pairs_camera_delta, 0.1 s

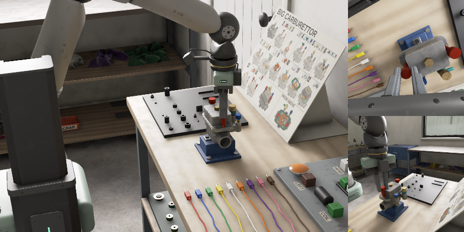R 128 -12 1499, 3 90 44, 8 -44 90, 19. Camera 1649, -3 -90 -44

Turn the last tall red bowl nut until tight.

position x=+0 y=+0 z=+0 rotation rx=+0.8 ry=+19.7 rz=+9.7 grip=-9
